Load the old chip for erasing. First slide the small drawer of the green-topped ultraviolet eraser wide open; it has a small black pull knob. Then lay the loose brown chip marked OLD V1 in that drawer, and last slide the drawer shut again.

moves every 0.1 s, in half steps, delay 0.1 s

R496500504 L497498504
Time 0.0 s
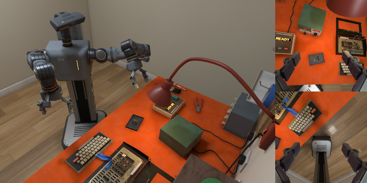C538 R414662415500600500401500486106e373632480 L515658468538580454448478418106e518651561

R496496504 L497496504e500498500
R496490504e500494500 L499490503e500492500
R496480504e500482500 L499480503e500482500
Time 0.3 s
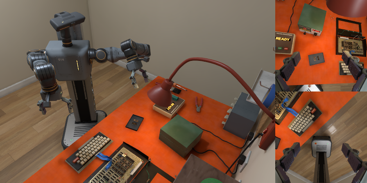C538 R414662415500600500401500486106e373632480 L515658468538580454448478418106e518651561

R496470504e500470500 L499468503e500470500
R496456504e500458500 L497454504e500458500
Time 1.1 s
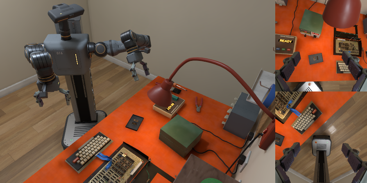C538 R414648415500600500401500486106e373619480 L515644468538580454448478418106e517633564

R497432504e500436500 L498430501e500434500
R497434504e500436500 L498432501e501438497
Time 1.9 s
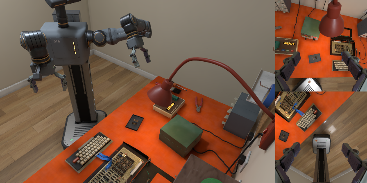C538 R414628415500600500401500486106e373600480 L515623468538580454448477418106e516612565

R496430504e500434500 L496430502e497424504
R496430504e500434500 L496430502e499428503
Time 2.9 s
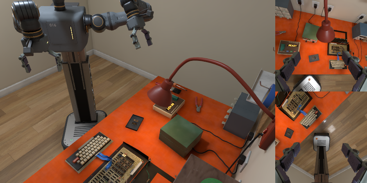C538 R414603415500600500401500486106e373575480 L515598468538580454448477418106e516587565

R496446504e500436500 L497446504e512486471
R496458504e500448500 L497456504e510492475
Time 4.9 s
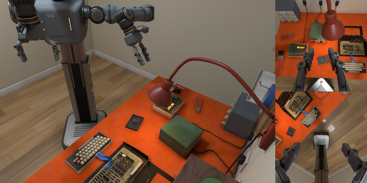C538 R414592414500600500401500486106e373563480 L515616465548581467444499417040e518586557

L508666512509512482500e488616508
L513668513504512482500e479634521
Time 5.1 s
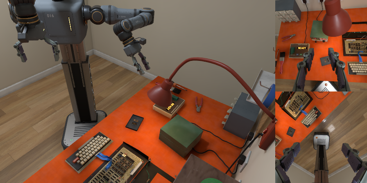C538 R414592415500600500401500486106e373563480 L516632465553579470441508419040e518592557

L521670516498512483500e474618538
L530672519495512485500
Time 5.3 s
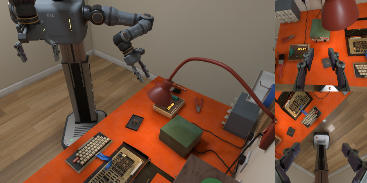C538 R414592414500600500401500486106e373563480 L517644465555578470439512421040e517601558

L541670520491512487500
L553666520487512488500
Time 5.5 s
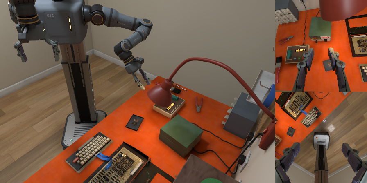C538 R414592414500600500401500486106e373563480 L518654466557576468438514423040e515610561

L569662521484512490500
L581658522482512491500
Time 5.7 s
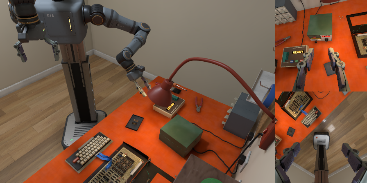C538 R414592415500600500401500486106e373563480 L522670467559572464436514425040e512618565

L591654521479510495500
L598650522479510497500
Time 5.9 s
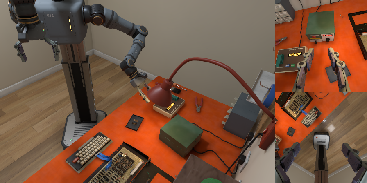C538 R414592415500600500401500486106e373563480 L528682468559569459434512426040e508624570

L596640526478510500500
L585628527481510503500
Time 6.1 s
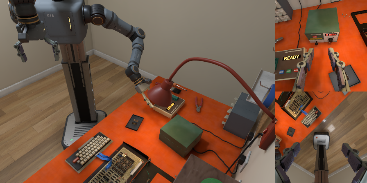C538 R414592415500600500401500486106e373563480 L535693469559566454433509427040e504629573

L567604527484508504500
L545578522488506504500
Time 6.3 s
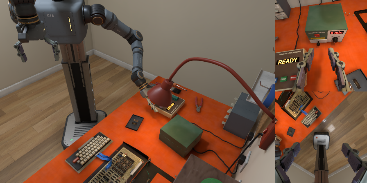C538 R414592415500600500401500486106e373563480 L543704471558564449431505428040e500634574

L526548516
hold
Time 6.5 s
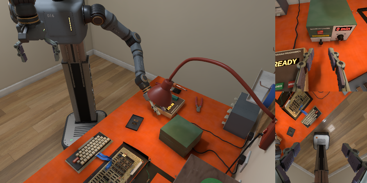C538 R414592415500600500401500486106e373563480 L547711473556563446429502429040e498637574

hold
L501500502498500501500
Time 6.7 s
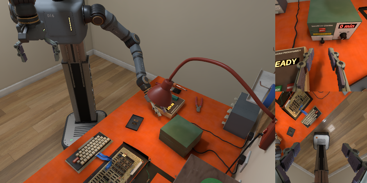C538 R414592415500600500401500486106e373563480 L549714474555562445429501430040e496639574

hold
hold
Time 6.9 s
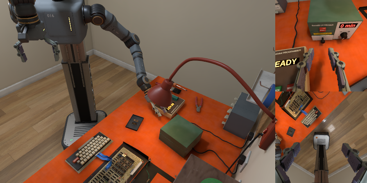C538 R414592415500600500401500486106e373563480 L549714474555562444429501430040e496639574

L504500496
L509506487
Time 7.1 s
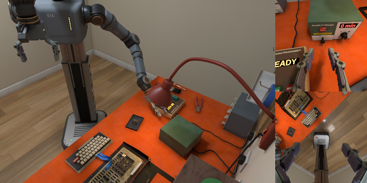C538 R414592415500600500401500486106e373563480 L549715474555562444429500430040e496639574

L520516472
L528526461
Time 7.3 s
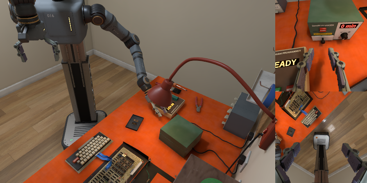C538 R414592415500600500401500486106e373563480 L550715473555562444429500430040e496640573

L533532454
L532534453500498500500
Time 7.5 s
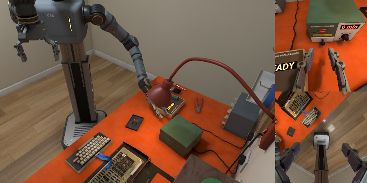C538 R414592415500600500401500486106e373563480 L551716471555562444429500430040e494643569

L530532458
L527530464
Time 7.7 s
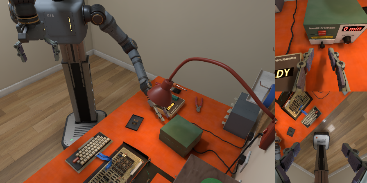C538 R414592415500600500401500486106e373563480 L554720467555562444429500430040e492646564

L519522475
L514516484
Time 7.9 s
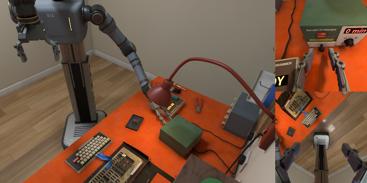C538 R414592414500600500401500486106e373563480 L557722463555562445429500429040e490648558

hold
hold
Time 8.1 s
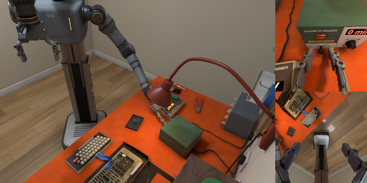C538 R414592414500600500401500486106e373563480 L558724462555562445429500429040e489649555

hold
L498496501500500500460
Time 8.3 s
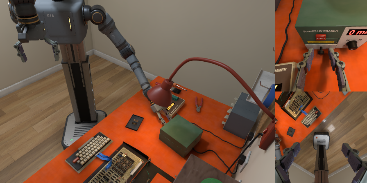C538 R414592414500600500401500486106e373563480 L559725461555562445429500429040e489649553

hold
hold
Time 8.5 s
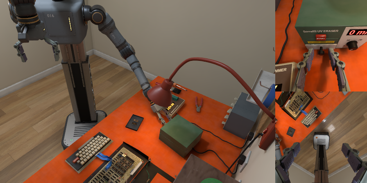C538 R414592415500600500401500486106e373563480 L559725461555562445429500429040e489649553

hold
hold
